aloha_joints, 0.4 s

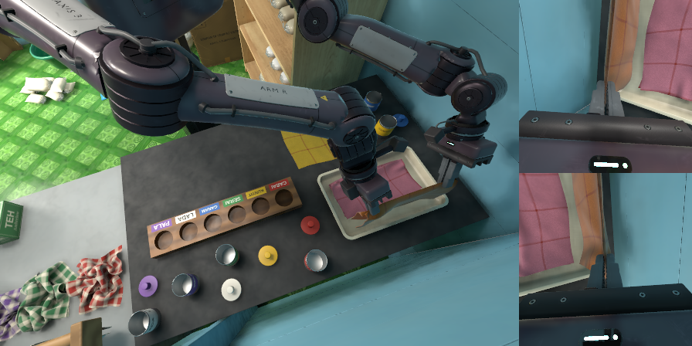R joints 80 -7 -113 50 -47 -23 77, 661 64 140, 57 2 -82, 78 -35 53, 3. L joints 46 2 23 40 -28 -63 -110, 740 241 140, 43 -33 -84, -77 35 -53, 3. Torso joints 815. Base. Camera 621 -205 693, -36 23 -91, 68 73 -8
[0.810, 0.041, 0.405, 0.699, -0.486, -1.102, -1.914, 0.03, 1.394, -0.120, -1.979, 0.871, -0.818, -0.406, 1.344, 0.03, 0.815, 0.000, 0.000, 0.000]

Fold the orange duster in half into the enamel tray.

[0.813, 0.050, 0.395, 0.659, -0.472, -1.065, -1.929, 0.00, 1.387, -0.142, -2.030, 0.847, -0.801, -0.393, 1.369, 0.00, 0.815, 0.000, 0.000, 0.000]
